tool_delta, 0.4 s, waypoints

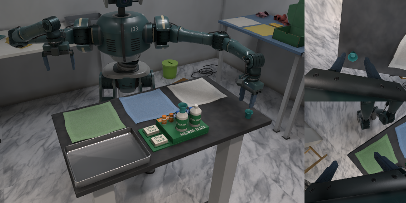R -445 549 1172, 1 100 1, 100 -1 8, 110. L 435 677 1054, 0 100 1, -42 -1 91, 56. Base. Camera 1575, 0 54 84, 100 1 0

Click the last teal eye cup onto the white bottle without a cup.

L471497527500500500500
